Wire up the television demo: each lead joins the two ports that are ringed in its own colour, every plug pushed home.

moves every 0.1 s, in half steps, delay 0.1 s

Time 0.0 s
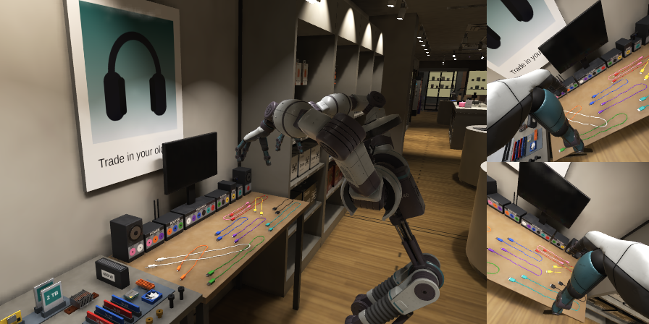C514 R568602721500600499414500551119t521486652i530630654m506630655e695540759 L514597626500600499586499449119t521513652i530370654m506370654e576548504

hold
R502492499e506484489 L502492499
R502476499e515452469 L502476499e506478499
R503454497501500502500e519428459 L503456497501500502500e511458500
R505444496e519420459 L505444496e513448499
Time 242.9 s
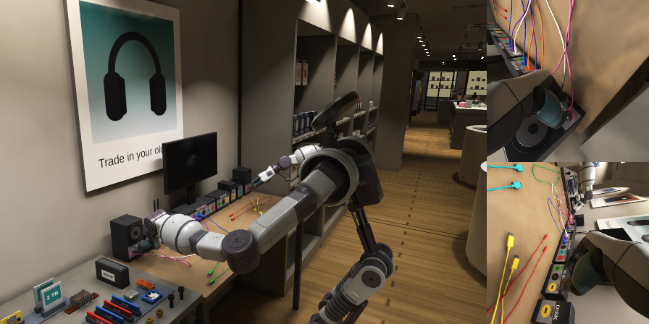C514 R519675769432566531449488415016t521533653i523584655m509554592e675609787 L380702601418557509459454421000t517454652i524430655m509444578e500650512

hold
hold
E492501
E470502
E437504
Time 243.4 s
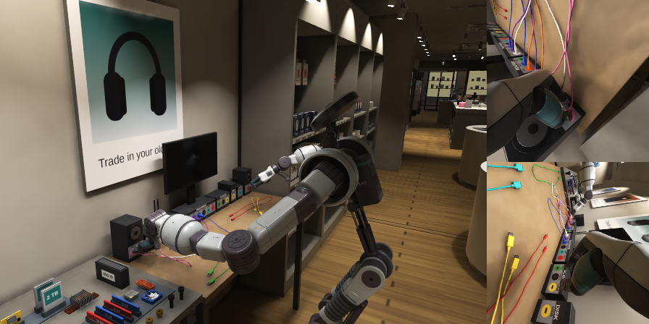C514 R519676769432566531449488415016t521533653i523584655m509554592e675609787 L380702601418557509459454421000t516454652i524430655m509444578e500650512

E404505
E377506
E364507
E366507
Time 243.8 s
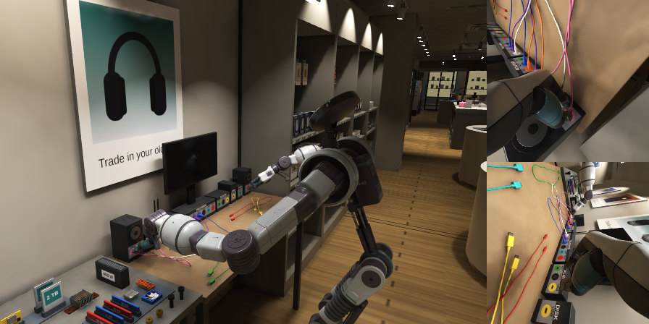C514 R519676769432566531449488415016t521533653i523584655m509554592e675609787 L380702601418557509459454421000t516454652i524430655m509444578e500650512

E383506
E413504
L501500502502502501500
hold
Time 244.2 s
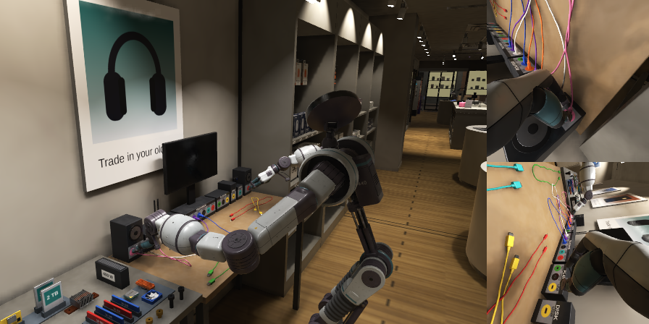C514 R519676769432566531449488415016t521533653i523584655m509554592e675609787 L380702601418557509459454421000t516454652i524430655m509444578e500650512

hold
hold
hold
hold
hold
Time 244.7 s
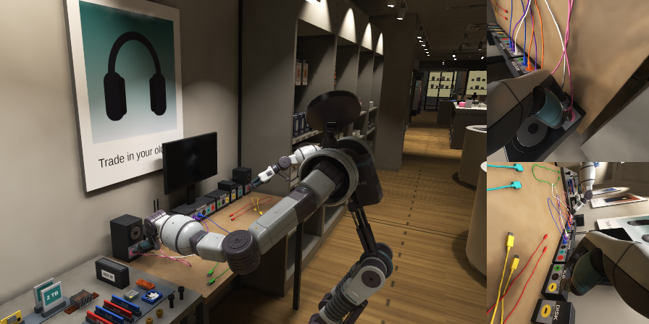C514 R519676769432566531449488415016t521533653i523584655m509554592e675609787 L380702601418557510459455421000t516454652i524430655m509444578e501650511

L500500500500500500500
hold
hold
hold
L500500500
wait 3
R521502492500494500500 Li506531486
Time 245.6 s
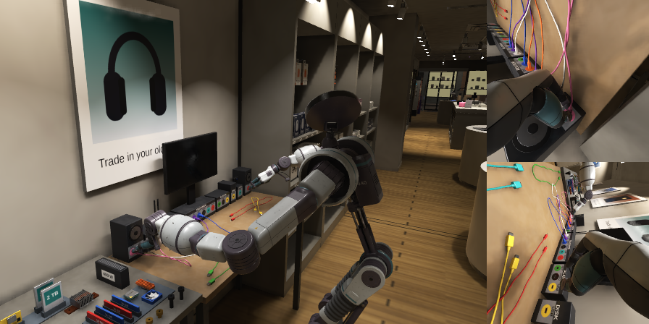C514 R519676769432566531449488415016t521533653i523584655m509554592e675609787 L380702601418557510459455421000t516454652i524430655m509444578e501650511

R546504484500488500500 L502500502t508477492i505524490m500500502
R572506477500484500500 Lt506495497i501506496m500501506
R587508472500480500500 L506498501500500498500t505511501i497490499m500501512
R597508467500476500500 L518484500502498496500t505515501i490485500m500500509
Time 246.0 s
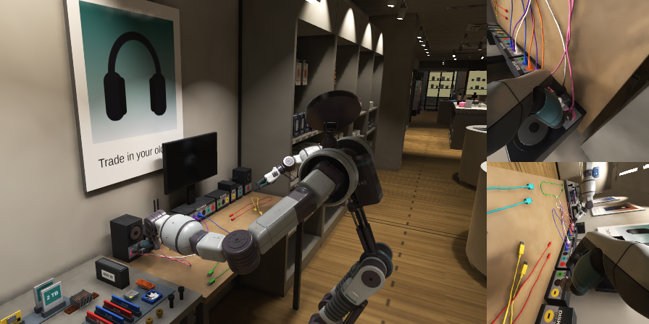C514 R530677765430566525457488411016t521533653i523584655m509554592e683609784 L380702601418556510459455421000t517454652i531430655m509445582e501650511

R602508465500474500500 L530462499507494495500t505515501i494485500m500500508
R606508464500472500500 L553446509515488491500t501508500i495486500m500500504
R606510466500472498500 L575444519525480486500t500502500i497493500
R606510466500472498500e570488458 L586450528534476483500t499499500i499500500
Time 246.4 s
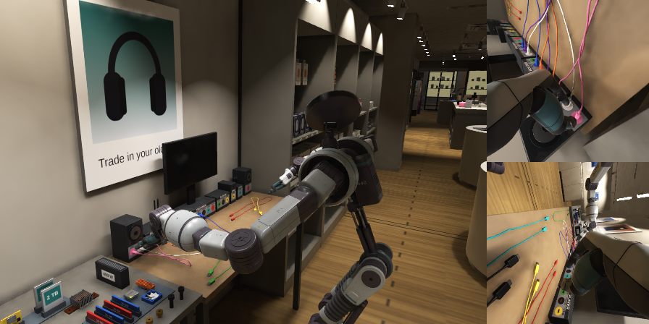C514 R552678757426566512475488404016t521533653i523584655m509554592e699606777 L389694602420560509463463415019t522469653i522414654m509445592e503646506

R602510465498474498500 L585460532538474481500i500504500
R589508468498476498500 L577472531536476485500
R577508473500480498500 L564476528531480489500e528464462
R560508479500484498500 L548486523525486492500i500501500
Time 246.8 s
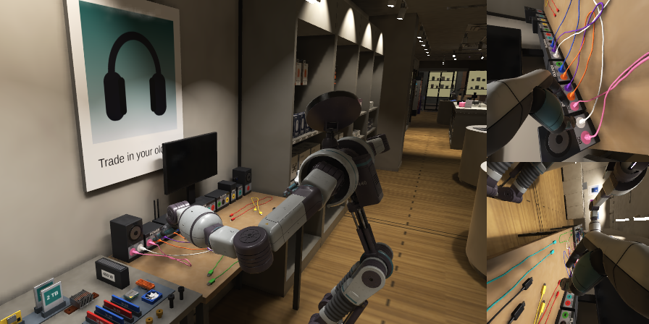C514 R574680749425566497493488401016t521533653i523584655m509554592e716602766 L408685610426566511479492402017t521468653i523416655m509445592e512637494

R543506486498488498500 L537490517519490494500
R523504492498492498500 L521500510510494497500
hold
L498500500502500500500
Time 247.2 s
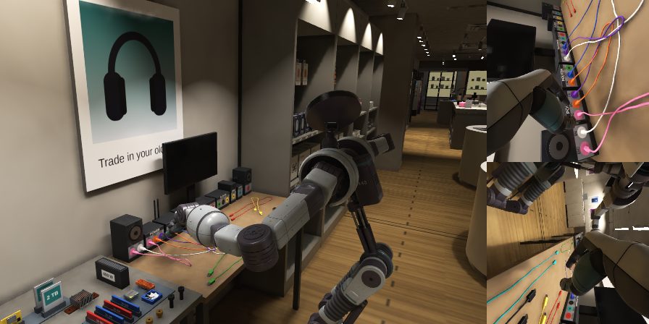C514 R580680746425566493499488401016t521533653i523584655m509554592e719601763 L413684612427567512485501401017t521468653i523416655m509445592e514635491

hold
hold
L502500500
hold
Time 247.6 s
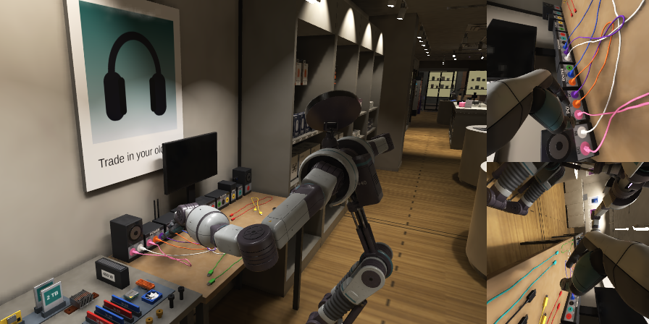C514 R580680746426566492499488401016t521533653i523584655m509554592e719601763 L413684612427567513484502401017t521468653i523416655m509445592e514635491

B500499500
B500495500
B500490500
B500485500
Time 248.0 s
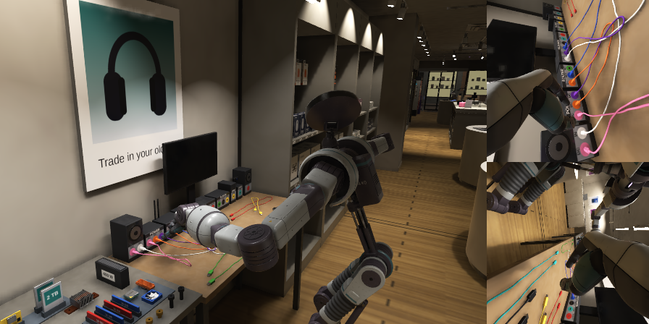C514 R580680747426566493499488401016t521533653i523584655m509554592e719601764 L413684613427567513484502401017t521468653i523416655m509445592e514635492

R504502504500500500500 B500480500
B500475500
B500471500
B500468500
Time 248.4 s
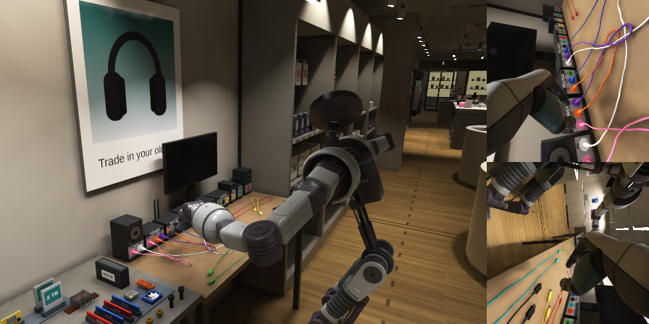C514 R585680755426567493499488401016t521533653i523584655m509554592e723601771 L418684621427567513484502401017t521468653i523416655m509445592e518635499

B500466500
B500465500
B500464500
B500463500
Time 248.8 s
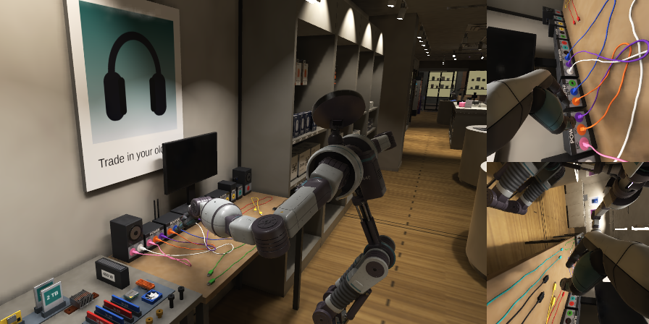C514 R594680770426567493499488401016t521533653i523584655m509554592e732601787 L427684636427567513484502401017t521468653i523416655m509445592e528635514

B500463501
B500464501
B500467500
B500470500
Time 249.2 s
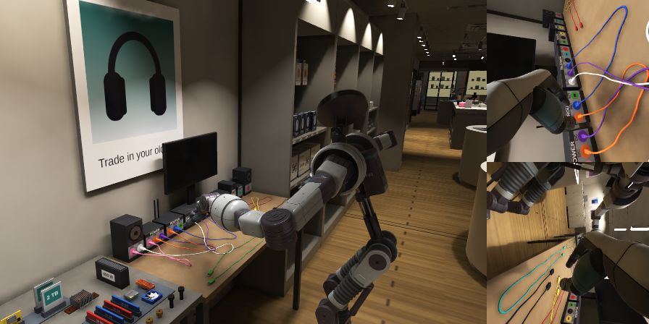C514 R601680783426566492499488401016t521533653i523584655m509554592e740601800 L435684649427567513485502401017t521468653i523416655m509445592e536635527

B500473500
B500477500
B500481500
B500486500
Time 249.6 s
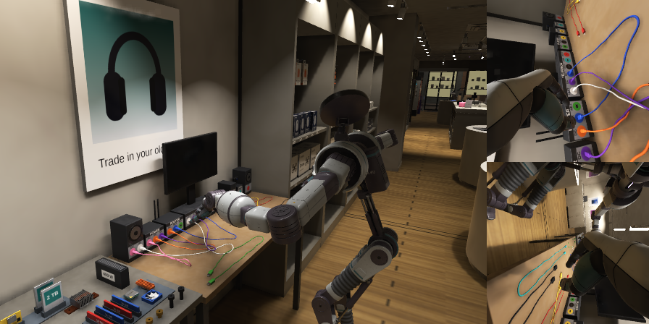C514 R606680791426566492499488401016t521533653i523584655m509554592e744601807 L439684657427567513485502401017t521468653i523416655m509445592e540635535

B500491500
hold
hold
hold
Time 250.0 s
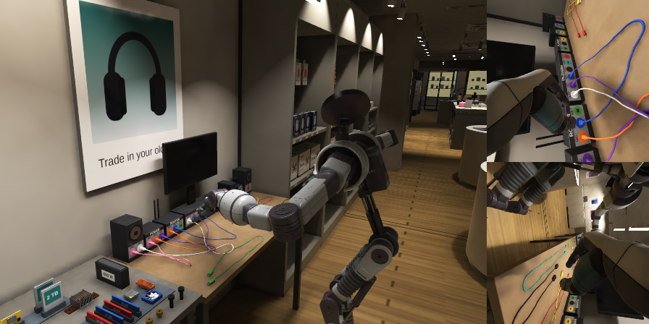C514 R608680794426566492499488401016t521533653i523584655m509554592e746601811 L441684660427567513485502401017t521468653i523416655m509445592e542635538

E507500
E528499
E560498
E595496
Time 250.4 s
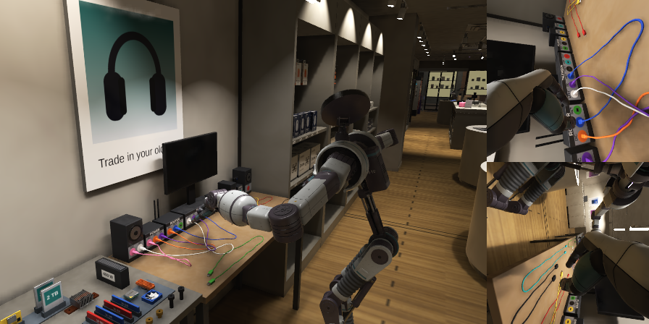C514 R608680794426566493499488401016t521533653i523584655m509554592e746601811 L441684659427567513485502401017t521468653i523416655m509445592e542635538

E623494
E640493
E643493
E633494
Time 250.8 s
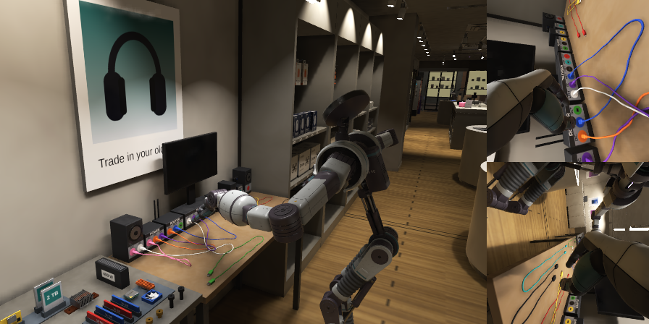C514 R607680794426567493499488401016t521533653i523584655m509554592e746601811 L441684659427567513485502401017t521468653i523416655m509445592e542635538

E611495
E578497
hold
hold
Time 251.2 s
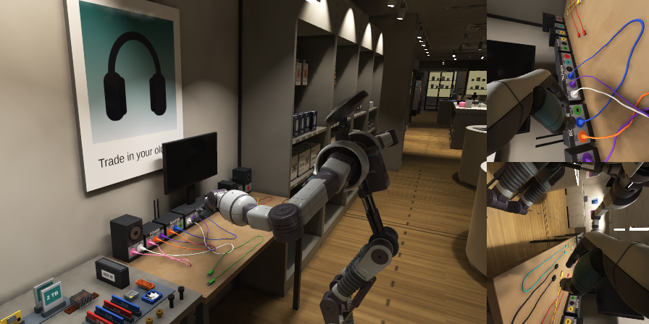C514 R608680794426566493499488401016t521533653i523584655m509554592e746601811 L441684659427567513485502401017t521468653i523416655m509445592e542635538

hold
hold
hold
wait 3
L501500502e495480498
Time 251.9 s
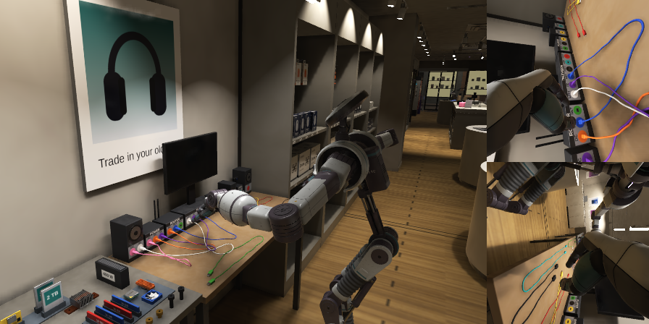C514 R608680794426566493499488401016t521533653i523584655m509554592e746601811 L441684659427567513485502401017t521468653i523416655m509445592e542635538

Le490468498
Le492468497
Le491472500
Le492476501
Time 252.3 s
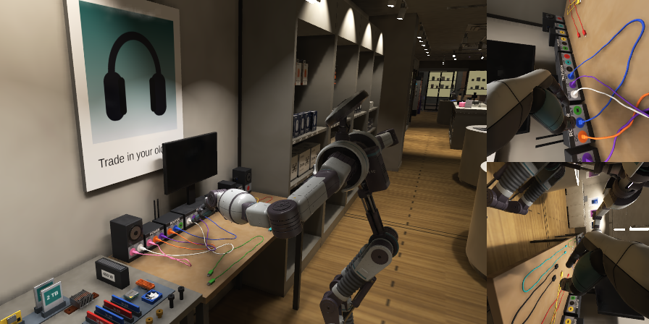C514 R608680794426566493499488401016t521533653i523584655m509554592e746601811 L441684659427567512485502401017t521468653i523416655m509445592e540628538

L501502502e492478501
Le492476501
L501500502
Le496482500
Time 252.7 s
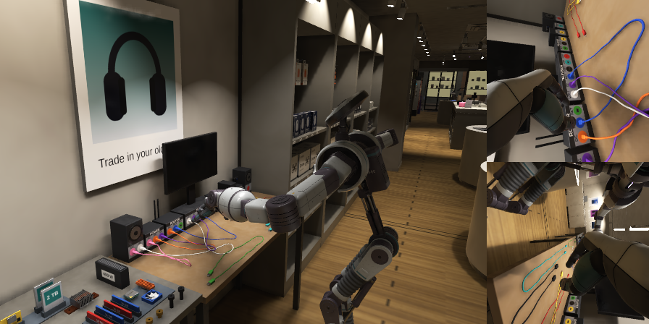C514 R608680794426567493499488401016t521533653i523584655m509554592e746601811 L441684659427567512485502401017t521468653i523416655m509445592e539625538

Le494478501
hold
L501500502e494484502
Le494484502
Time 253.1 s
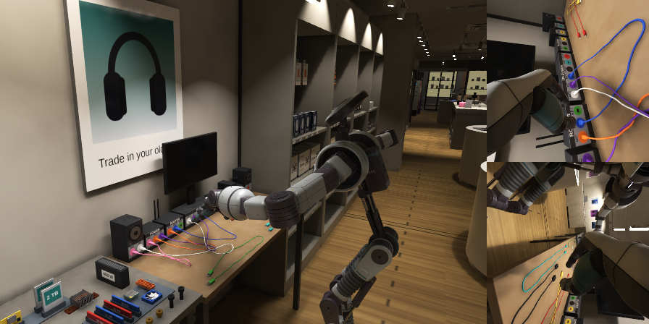C514 R608680794426567493499488401016t521533653i523584655m509554592e746601811 L441684659427567512485502401017t521468653i523416655m509445592e538621538

L498498501500502500500e494484502
Le494486502
hold
L501500502e496488502
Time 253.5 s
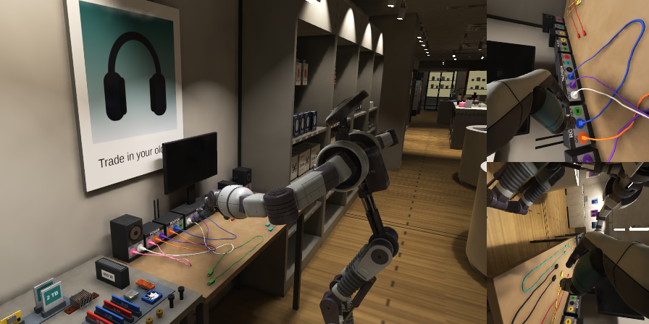C514 R608680794426567493499488401016t521533653i523584655m509554592e746601811 L441684659427567513484502401017t521468653i523416655m509445592e537618538

Le494482502
hold
hold
Le496488502
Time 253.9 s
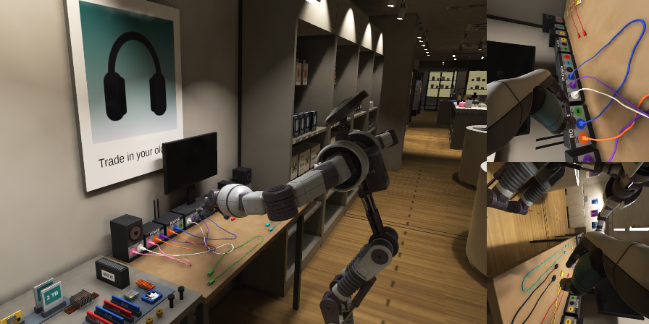C514 R608680794426567493499488401016t521533653i523584655m509554592e746601811 L441684659427567513484502401017t521468653i523416655m509445592e536615539

L500498500
Le496484502
hold
Le496484502
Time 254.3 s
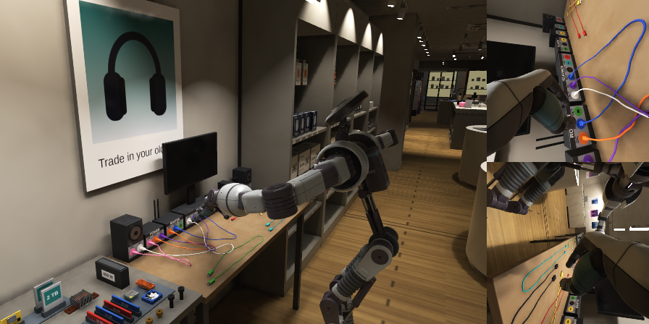C514 R608680794426566493499488401016t521533653i523584655m509554592e746601811 L441684659427567513485502401017t521468653i523416655m509445592e535612539

hold
hold
L502502499498500501500e498490501
Le496482502
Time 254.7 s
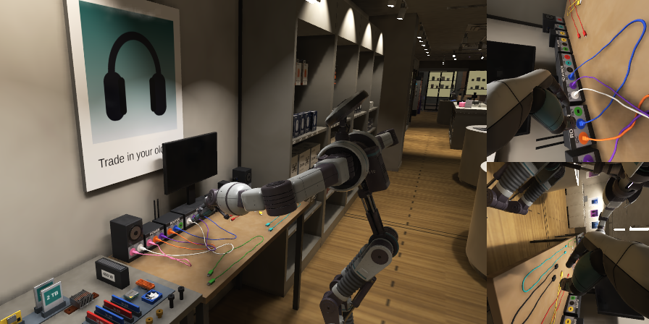C514 R607680794426566493499488401016t521533653i523584655m509554592e746601811 L441684659427567513485502401017t521468653i523416655m509445592e535611539

hold
Le495490504
hold
Le493482505
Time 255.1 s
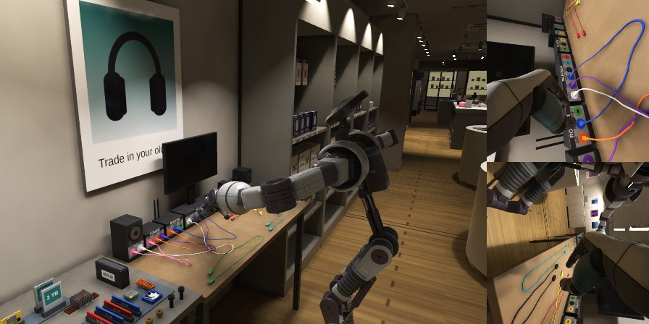C514 R607680794426566493499488401016t521533653i523584655m509554592e746600811 L441684659427567513485502401017t521468653i523416655m509445592e534608540

L499502498
hold
hold
hold
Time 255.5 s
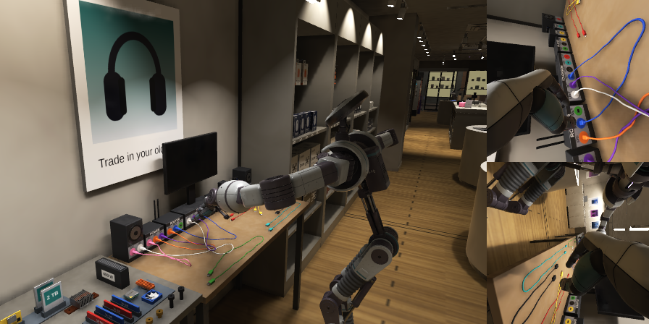C514 R608680794426566493499488401016t521533653i523584655m509554592e746601811 L441684659427567513485502401017t521468653i523416655m509445592e533606540

hold
L510502518499494498500
L517502534501488497500
L521502543501484497500
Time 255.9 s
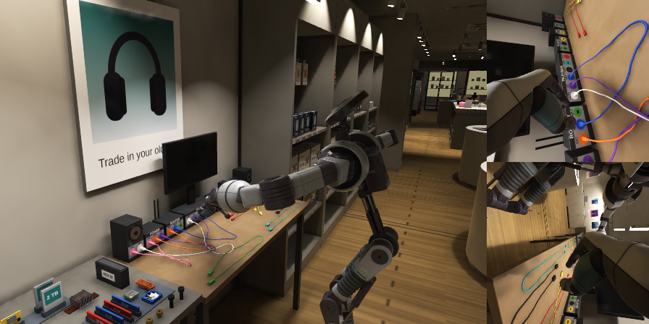C514 R608680794426567493499488401016t521533653i523584655m509554592e746601811 L443685663427568510489502401017t521468653i523416655m509445592e532607542

L528504553501478497500
L533504566503472497500
L539502581505468496500
L547502598505462496500e437532580
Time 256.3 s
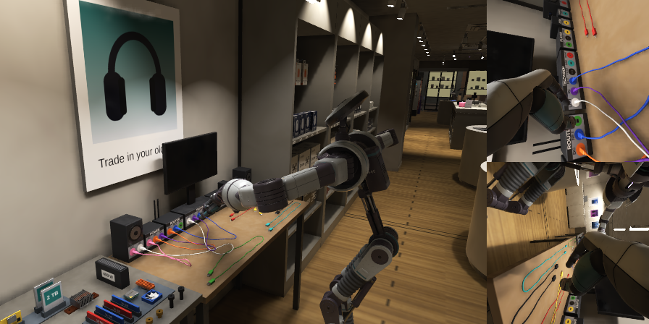C514 R608680794426567493499488401016t521533653i523584655m509554592e746601811 L449686675429570497508503400017t521468653i523416655m509445592e525612550

L553506608505458496500e424534607
L555508611505456496500e420538628
L555510611505456496500e424542642
L555508611505456496500e432546656
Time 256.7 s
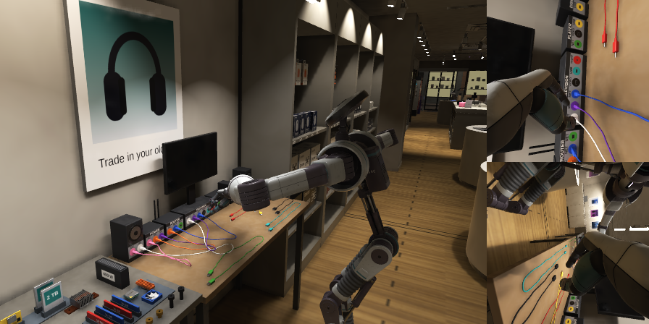C514 R608681794426567493499488401016t521533653i523584655m509554592e746601811 L459687695434572480535506406017t521468653i523416655m509445592e513618567

L556508609503456497500e442544667
L556510609503456497500e456546674
L554512610503456497500e470544678
L554514610503456497500e485542681
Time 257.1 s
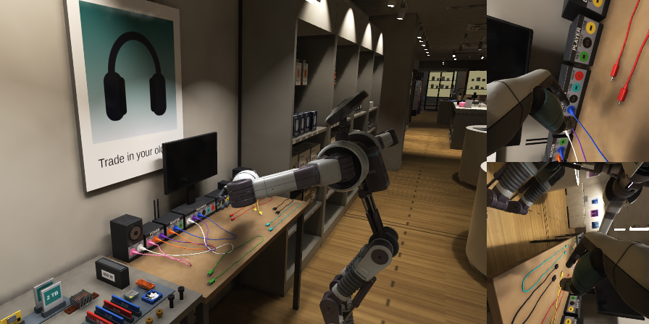C514 R607680794426567493499488401016t521533653i523584655m509554592e746601811 L472689720447575461566508425017t521468653i523416655m509445592e499630610

L551514602504458498500e499540668
L545514589504464498500e510538644
L535512572502472499500e515530615
L528516553502478499500e516524587
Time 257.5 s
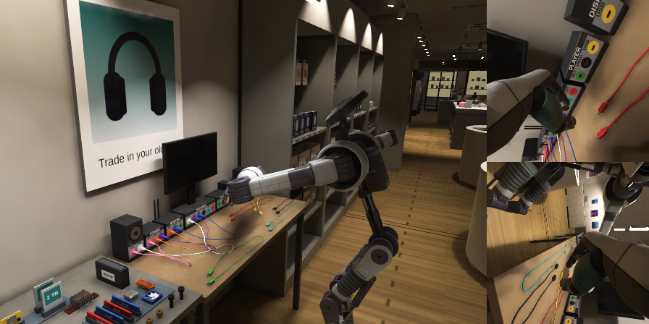C514 R608680794426567493499488401016t521533653i523584655m509554592e746601811 L481692739460577450584509446017t521468653i523416655m509445592e501638641

L517514534502486499500
L507508517500494500500
hold
hold
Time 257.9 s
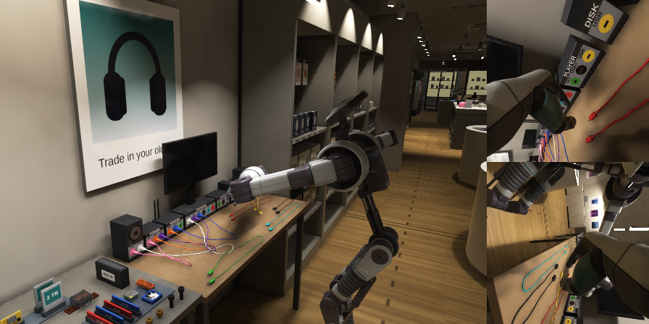C514 R608680794426567493499488401016t521533653i523584655m509554592e746601811 L484694744463577448587509452017t521468653i523416655m509445592e502640648

L504514498493500505500i500501500
L506532498486500508500
L506548499483498512500t501493499i501507499m500500499
L504550500483498512500t500499500i500501500m500500501
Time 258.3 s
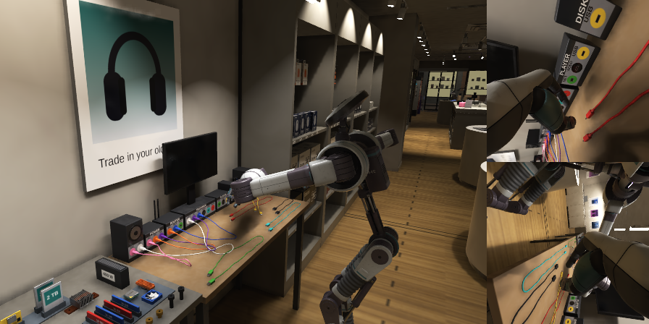C514 R608680794426567493499488401016t521533653i523584655m509554592e746601811 L484698743460572443587510451016t521468653i523417655m509445592e503642651

L505550502488500507500e512516528
L502546499493500505500t500491498i501509498m500500499e509514516
L502540499t500501500i500500501m499500500e508516508
L502534499t500497499i500503499
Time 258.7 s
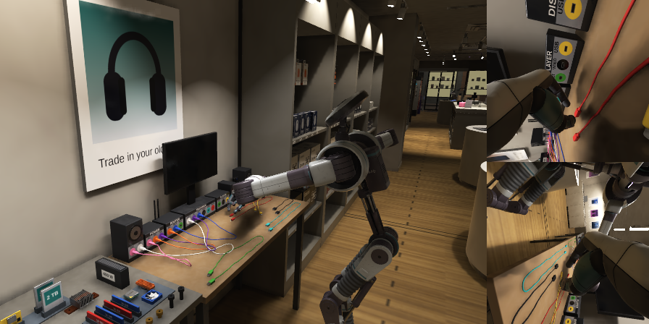C514 R608680794426567493499488401016t521533653i523584655m509554592e746601811 L485709743457565438587511451005t522461652i524425654m509445592e506646657

L500524500t500504501i499495501
L498518501
hold
Lt503502502
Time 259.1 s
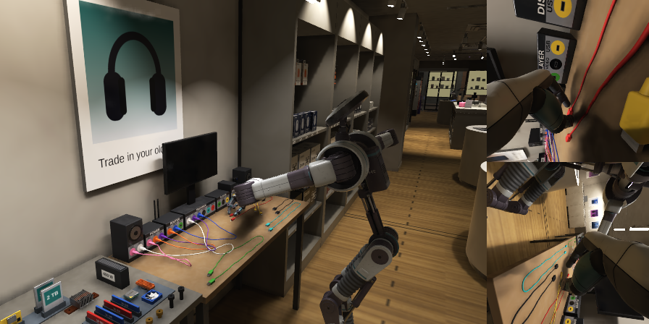C514 R608680794426566493499488401016t521533653i523584655m509554592e746601811 L485712743457565438587511451009t518463652i523421654m508445593e507648657

Lt505503502
hold
L498508496500500500500t505501501i500501500
Lt504497500i501504500
Lt504496500
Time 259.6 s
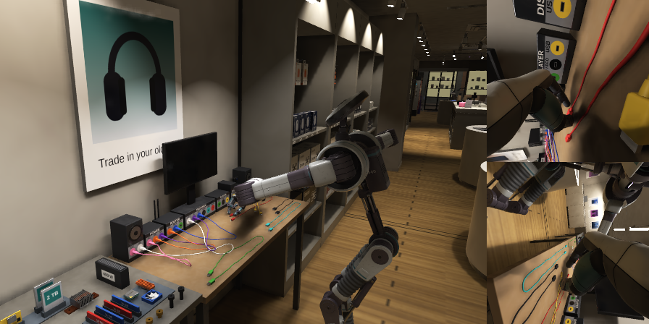C514 R608680794426566493499488401016t521533653i523584655m509554592e746601811 L485712743457565437587510451009t518462653i523421655m508445593e507648657

Li501504500
Lt504496500i500504500
L497506497i500504500
Lt504496500i500505500
